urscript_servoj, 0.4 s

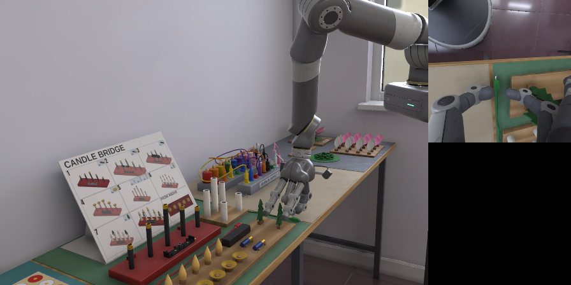R joints -20 69 -34 127 -50 -52 35, 436 -62 29, 14 15 -98, 68 70 21, 19, tips 0 -22 158, 30 124 157, 0 20 160, -30 124 157. Torso joints 918. Base. Camera 798 1182 570, -9 -97 -23, -99 10 -4
servoj([-0.3474, 1.1981, -0.5999, 2.2225, -0.8688, -0.9100, 0.6193])
rq_move(223)
set_thumb([0.000, -0.022, 0.158])
set_index([0.030, 0.124, 0.157])
set_middle([0.000, 0.020, 0.160])
set_ring([-0.030, 0.124, 0.157])
set_torso([0.918])
set_base([0.000, 0.000, 0.0000])

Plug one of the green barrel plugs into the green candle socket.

servoj([-0.3432, 1.2188, -0.5963, 2.2108, -0.8572, -0.9206, 0.5923])
rq_move(233)
set_thumb([0.000, -0.017, 0.158])
set_index([0.030, 0.125, 0.157])
set_middle([0.000, 0.015, 0.160])
set_ring([-0.030, 0.125, 0.157])
set_base([0.000, 0.000, -0.0001])
